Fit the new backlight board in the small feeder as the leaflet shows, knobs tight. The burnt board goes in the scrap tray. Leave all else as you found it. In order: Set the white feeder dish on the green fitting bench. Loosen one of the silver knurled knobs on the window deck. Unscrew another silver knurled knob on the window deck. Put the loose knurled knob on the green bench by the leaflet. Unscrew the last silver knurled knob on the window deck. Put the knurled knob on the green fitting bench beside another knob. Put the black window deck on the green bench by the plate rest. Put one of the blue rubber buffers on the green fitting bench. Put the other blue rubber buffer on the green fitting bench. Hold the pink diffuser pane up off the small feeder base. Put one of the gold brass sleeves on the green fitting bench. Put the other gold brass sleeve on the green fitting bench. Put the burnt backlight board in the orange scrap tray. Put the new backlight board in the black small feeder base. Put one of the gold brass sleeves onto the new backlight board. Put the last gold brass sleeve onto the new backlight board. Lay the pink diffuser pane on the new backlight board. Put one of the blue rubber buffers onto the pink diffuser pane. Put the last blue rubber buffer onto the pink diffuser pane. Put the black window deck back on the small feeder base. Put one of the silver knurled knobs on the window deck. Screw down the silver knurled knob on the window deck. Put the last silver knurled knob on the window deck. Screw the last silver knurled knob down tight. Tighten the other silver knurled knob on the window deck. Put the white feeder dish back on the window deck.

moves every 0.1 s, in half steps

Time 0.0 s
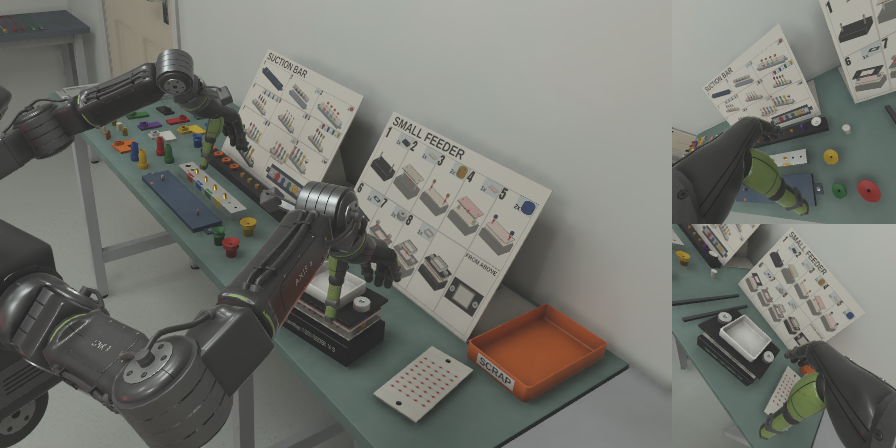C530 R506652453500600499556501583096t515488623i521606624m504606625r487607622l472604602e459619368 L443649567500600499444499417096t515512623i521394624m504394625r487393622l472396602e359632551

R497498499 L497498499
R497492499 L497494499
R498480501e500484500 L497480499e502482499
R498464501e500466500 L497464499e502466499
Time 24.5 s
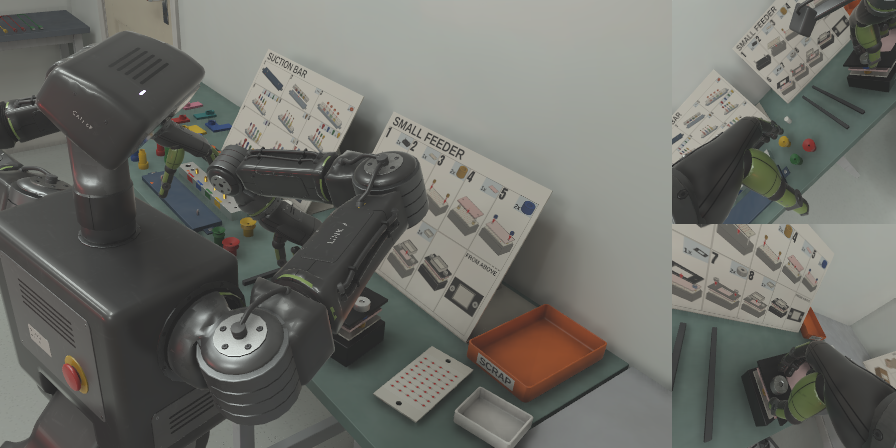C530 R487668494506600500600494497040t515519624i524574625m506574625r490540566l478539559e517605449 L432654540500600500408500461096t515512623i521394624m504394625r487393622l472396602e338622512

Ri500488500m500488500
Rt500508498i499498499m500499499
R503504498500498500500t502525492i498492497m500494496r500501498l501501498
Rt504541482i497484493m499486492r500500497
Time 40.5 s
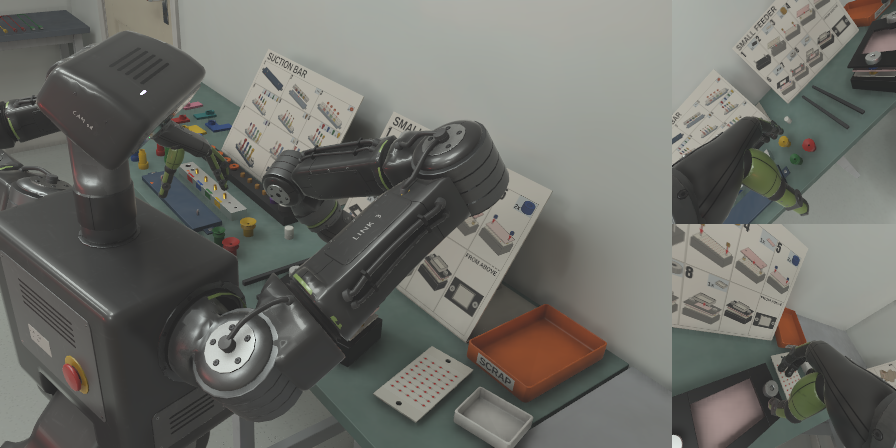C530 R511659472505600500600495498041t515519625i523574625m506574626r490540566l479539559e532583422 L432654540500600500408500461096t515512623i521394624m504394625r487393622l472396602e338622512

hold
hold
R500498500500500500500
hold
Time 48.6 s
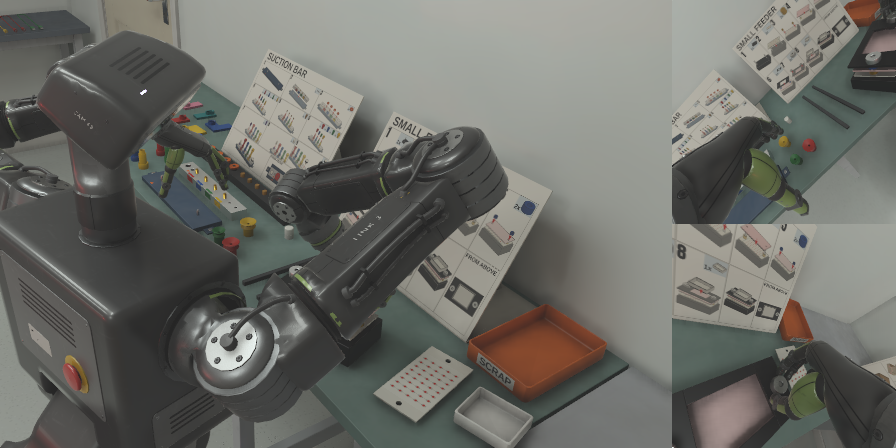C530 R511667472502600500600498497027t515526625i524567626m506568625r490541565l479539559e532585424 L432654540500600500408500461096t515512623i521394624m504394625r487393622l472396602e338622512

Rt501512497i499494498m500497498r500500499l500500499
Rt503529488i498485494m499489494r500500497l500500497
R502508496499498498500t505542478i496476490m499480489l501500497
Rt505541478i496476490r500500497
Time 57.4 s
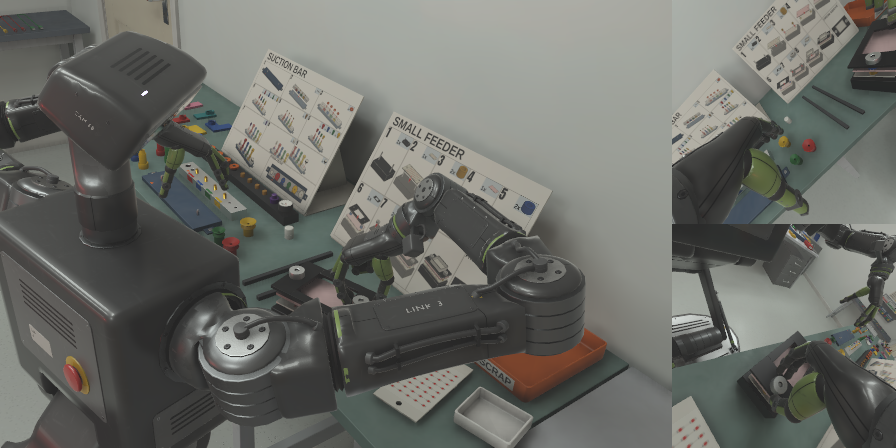C530 R512667472501600499408501540032t516523624i524569625m506569625r490542557l478541552e554610394 L432654540500600500408500461096t515512623i521394624m504394625r487393622l472396602e338622512

R499498498503594501500r500498506l501498505
R501500497503584501500i500501501m500501501l500500503e489450455
R499498498503570501500r500500504l500500503e481432474
R499498498501562502500r500500502l500500502
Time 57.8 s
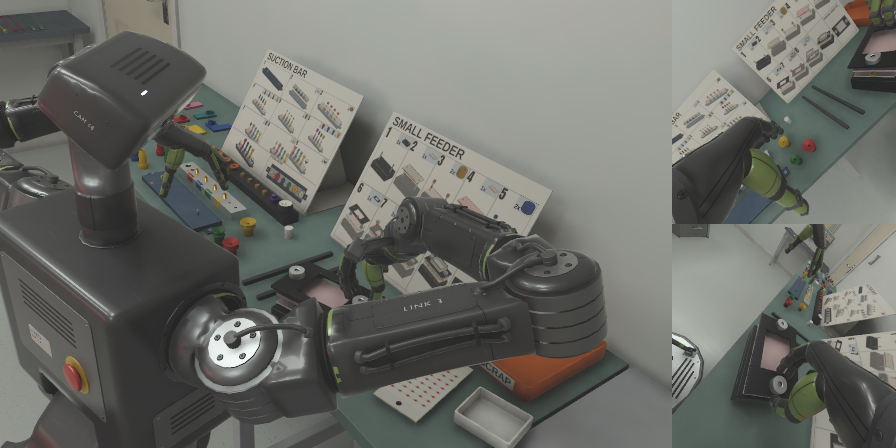C530 R512667472500600500449500586034t515523624i524571626m506571625r490540563l478540557e552599384 L432654540500600500408500461096t515512623i521394624m504394625r487393622l472396602e338622512

R499498498500558500500r500500502
R501500497500560500500r500500502e486468504
R501500497500562500500l501500501
R501498497500562500500r500500501
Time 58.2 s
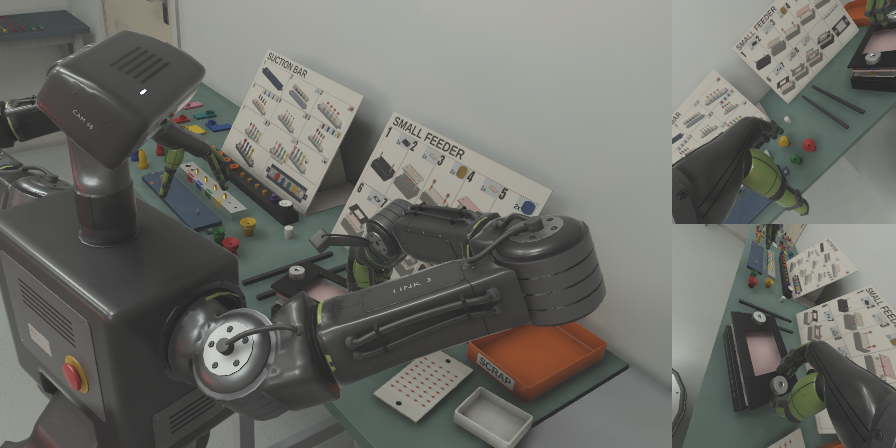C530 R511667472500600500491500600034t515522624i524571626m506571626r490540566l478540559e548591385 L432654540500600500408500461096t515512623i521394624m504394625r487393622l472396602e338622512

R500496500500566500500
R500498500500578500500l500499501
R500500500500590500500
R500500500500600500500e466472594
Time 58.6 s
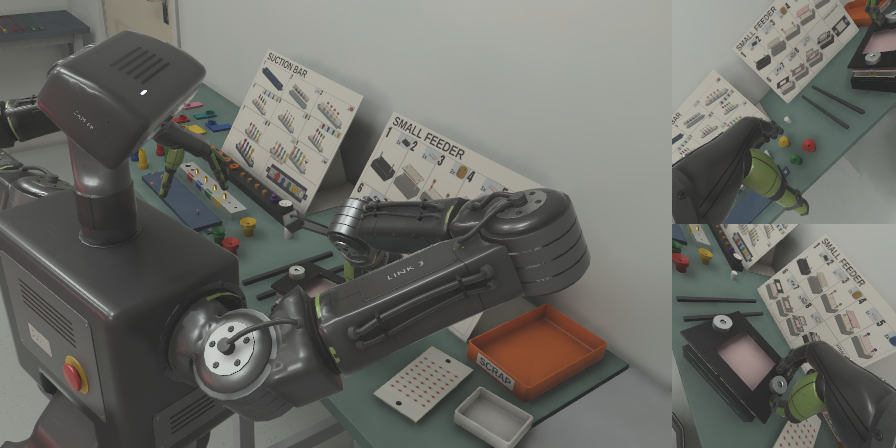C530 R511667472500600500545500589034t515522624i524571626m506571626r490540566l479539560e546588395 L432654540500600500408500461096t515512623i521394624m504394625r487393622l472396602e338622512

R500500500500608500500
R499498498500614500500e443474610
R499498498498614501500
R501500497498614501500e447496589
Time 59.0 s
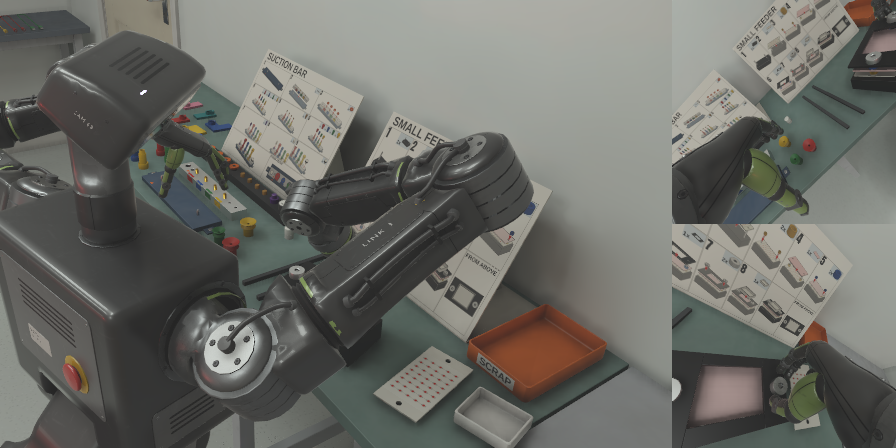C530 R512667472500600501596500528034t515522624i524571626m506571626r490540566l479539560e536584417 L432654540500600500408500461096t515512623i521394624m504394625r487393622l472396602e338622512

R500502496498614501500
R500500496498614501500
R498500497498614501500
R499498498498584501500
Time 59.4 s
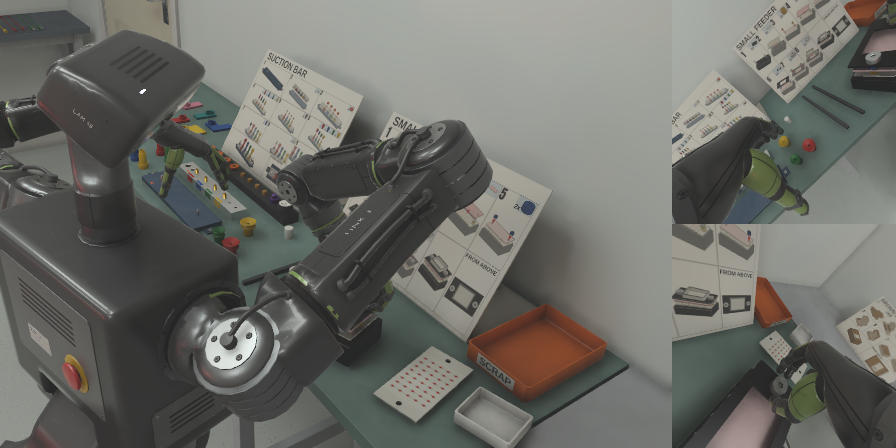C530 R512667472501600501585500447034t515522624i524571626m506571626r490540566l479539560e529587430 L432654540500600500408500461096t515512623i521394624m504394625r487393622l472396602e338622512

R499498498498540501500
hold
hold
Ri500497500m500498500
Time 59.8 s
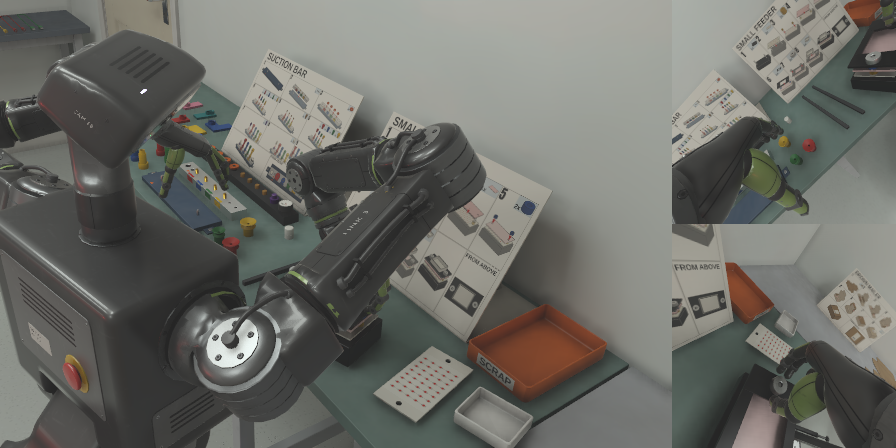C530 R512667472500600500574499433034t515522624i524571626m506571626r490540566l479539560e528588432 L432654540500600500408500461096t515512623i521394624m504394625r487393622l472396602e338622512

R501498497500496500500t500504501i500493500m500494500
hold
R502498499500494500500t500504500m500495499e494492499
R501500497500488500500t500503500m500499500
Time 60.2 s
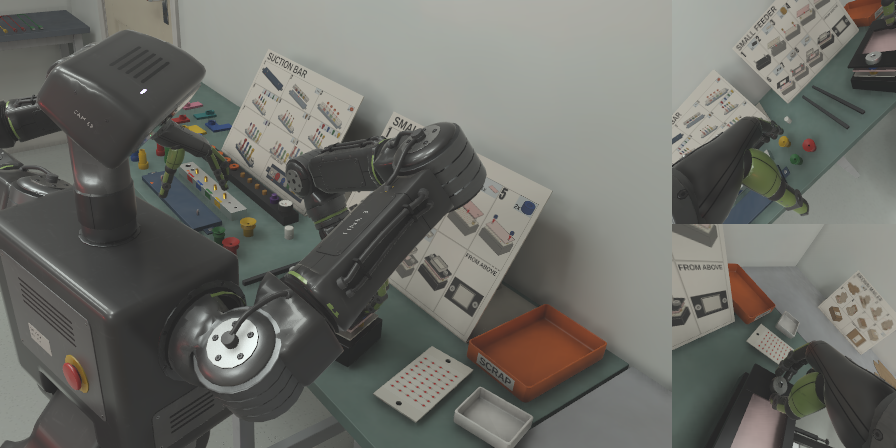C530 R512667472500600499576499435025t515526625i524565626m506565626r490540566l479539560e528587431 L432654540500600500408500461096t515512623i521394624m504394625r487393622l472396602e338622512

R499498498502468499500t500512497i499492498m500494498r500500499l500500499
R499498498503448501500t502523493i498487496m499489496r500500497l501500497
R501498497501428502500t502527490i497484494m499487494
R501498497500414500500t501522492i497487495m500489495r500500497l501501497
